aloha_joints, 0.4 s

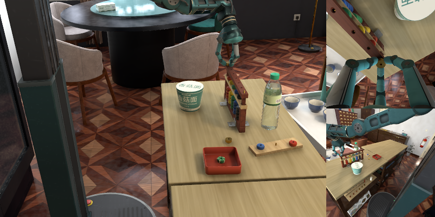R joints -24 56 29 -40 -90 -82, 610 162 973, 0 -1 -100, -32 95 0, 17, tips 0 -16 151, 15 9 151, -14 8 151. Torso joints 793. Base. Camera 222 -1224 1492, 6 89 -46, 100 -9 -4
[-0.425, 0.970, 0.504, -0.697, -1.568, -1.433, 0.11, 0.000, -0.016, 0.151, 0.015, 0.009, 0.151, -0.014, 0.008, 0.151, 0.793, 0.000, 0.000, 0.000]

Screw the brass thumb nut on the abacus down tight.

[-0.424, 0.978, 0.487, -0.696, -1.566, -1.420, 0.13, 0.000, -0.018, 0.151, 0.017, 0.009, 0.151, -0.016, 0.009, 0.151, 0.793, 0.000, 0.000, 0.000]
